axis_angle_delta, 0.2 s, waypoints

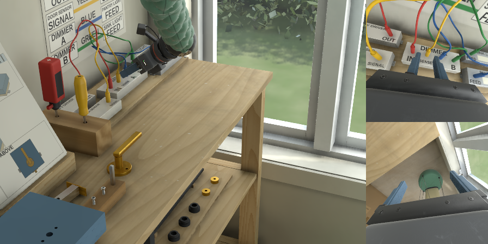R 638 -68 340, 0 0 -100, 0 -100 0, 110. L 961 248 84, 79 24 -57, 29 -96 1, 32. Camera -252 1356 795, 59 -65 -48, -75 -66 -2

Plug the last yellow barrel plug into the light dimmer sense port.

right position: -0.1 0.0 0.0
left position: -4.4 1.2 3.2; rotation: 0.17 0.96 0.23 0.1
